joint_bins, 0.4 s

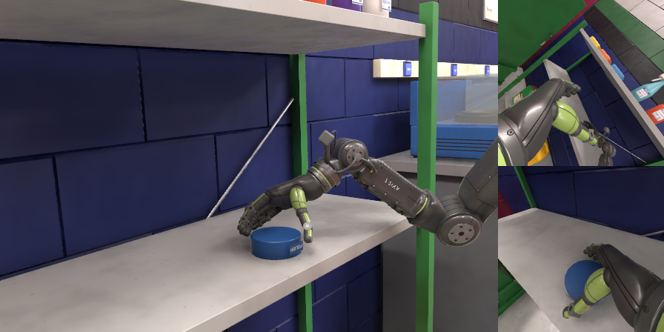R joints 19 27 13 105 -154 73 -128, 566 -376 890, 47 43 -77, 72 -69 5, 96, tips 15 -20 119, 21 115 118, 4 117 119, -12 116 116, -28 113 96. L joints 22 16 -4 144 49 -67 94, 404 57 1138, 16 -99 6, -99 -16 3, 96, tips 15 12 123, 21 -106 124, 4 -106 125, -13 -107 122, -28 -104 102. Torso joints 365. Camera 853 382 1151, -30 -94 -15, -95 31 -5

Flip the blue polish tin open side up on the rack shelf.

125 127 127 126 127 122 127 255 128 130 128 128 128 129 128 128 128 128 128 128 128 128 128 128 128 128 128 128 128 128 255 128 128 128 128 128 128 128 128 128 128 128 128 128 128 128 128
